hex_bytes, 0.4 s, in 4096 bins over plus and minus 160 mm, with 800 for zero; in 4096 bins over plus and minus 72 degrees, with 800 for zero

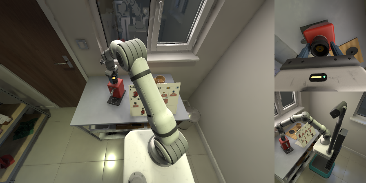R -206 574 593, 0 100 0, 43 0 90, 70. Base. Camera 1600, 0 78 62, 100 0 0

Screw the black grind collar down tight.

7FD7FA8007F78078F3815800800800
